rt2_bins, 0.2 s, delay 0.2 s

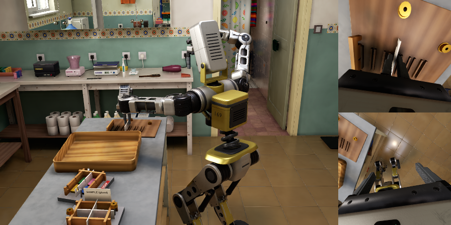R 356 -190 364, 0 0 -100, 0 -100 0, 110. L 560 203 42, 0 0 -100, -73 -68 0, 14. Base. Camera -1089 1286 831, 71 -61 -35, -66 -75 -3

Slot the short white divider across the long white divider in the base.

0 128 128 128 128 128 128 0 128 128 128 128 128 128 255 128 128 128
